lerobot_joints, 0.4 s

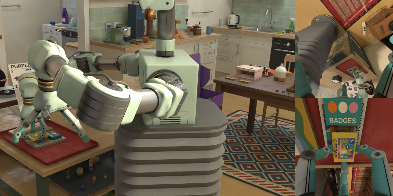R joints 83 41 -96 84 -123 95 96, 553 -268 939, -1 0 -100, -17 99 0, 51, tips 0 -36 146, 33 19 146, -23 14 144. L joints 113 62 -92 124 -99 107 60, 378 243 1169, 0 -21 -98, 86 49 -10, 142, tips 0 109 127, 95 -55 129, -95 -55 129. Torso joints 445. Base. Camera 216 1235 1587, -10 -95 -30, -99 10 3
{"right_j1.pos": 83.1, "right_j2.pos": 41.2, "right_j3.pos": -95.8, "right_j4.pos": 84.4, "right_j5.pos": -122.8, "right_j6.pos": 95.1, "right_j7.pos": 95.6, "right_grip.pos": 36, "right_thumb_x.pos": 0.0, "right_thumb_y.pos": -36.4, "right_thumb_z.pos": 145.8, "right_index_x.pos": 32.7, "right_index_y.pos": 19.3, "right_index_z.pos": 145.9, "right_middle_x.pos": -22.8, "right_middle_y.pos": 13.7, "right_middle_z.pos": 143.7, "left_j1.pos": 113.0, "left_j2.pos": 61.6, "left_j3.pos": -91.8, "left_j4.pos": 123.7, "left_j5.pos": -99.5, "left_j6.pos": 106.9, "left_j7.pos": 59.9, "left_grip.pos": 100, "left_thumb_x.pos": 0.0, "left_thumb_y.pos": 108.8, "left_thumb_z.pos": 127.1, "left_index_x.pos": 94.6, "left_index_y.pos": -54.6, "left_index_z.pos": 129.3, "left_middle_x.pos": -95.4, "left_middle_y.pos": -55.2, "left_middle_z.pos": 128.6, "t1.pos": 445.0, "forward.pos": 0.0, "left.pos": 0.0, "turn_left.pos": 0.0}

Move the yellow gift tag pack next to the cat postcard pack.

{"right_j1.pos": 81.0, "right_j2.pos": 41.1, "right_j3.pos": -95.6, "right_j4.pos": 82.9, "right_j5.pos": -123.3, "right_j6.pos": 93.1, "right_j7.pos": 96.4, "right_grip.pos": 26, "right_thumb_x.pos": 0.0, "right_thumb_y.pos": -15.5, "right_thumb_z.pos": 138.9, "right_index_x.pos": 10.6, "right_index_y.pos": -2.7, "right_index_z.pos": 134.9, "right_middle_x.pos": -8.0, "right_middle_y.pos": 4.5, "right_middle_z.pos": 136.4, "left_j1.pos": 113.0, "left_j2.pos": 61.6, "left_j3.pos": -91.8, "left_j4.pos": 123.7, "left_j5.pos": -99.4, "left_j6.pos": 106.9, "left_j7.pos": 59.9, "left_grip.pos": 100, "left_thumb_x.pos": 0.0, "left_thumb_y.pos": 108.7, "left_thumb_z.pos": 126.8, "left_index_x.pos": 95.2, "left_index_y.pos": -55.0, "left_index_z.pos": 128.6, "left_middle_x.pos": -95.0, "left_middle_y.pos": -55.3, "left_middle_z.pos": 128.5, "t1.pos": 445.0, "forward.pos": 0.2, "left.pos": 0.2, "turn_left.pos": 0.0}
